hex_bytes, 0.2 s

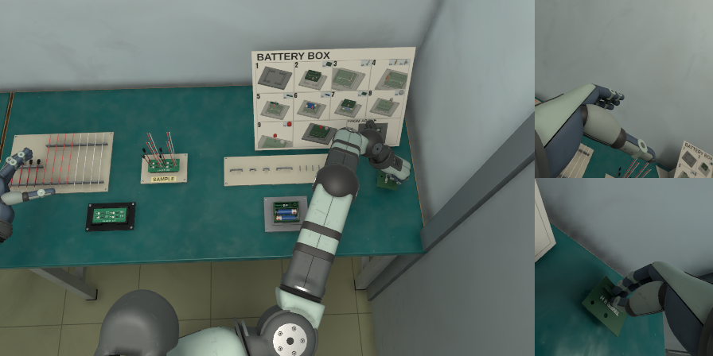R 350 1236 549, 1 100 0, 97 -1 -23, 2, tips 13 32 105, 19 47 105, 6 47 105, -8 35 49. L -452 891 402, 80 9 59, 58 13 -80, 81, tips 13 10 103, 18 -89 104, 3 -89 105, -11 -90 102. Base. Camera 1279, 0 92 40, 100 0 0

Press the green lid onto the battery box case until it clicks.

6F2684766800808A76FFF800800800800800800800800800800800800800800800800800800000800800800800800800800800800800800800800800800
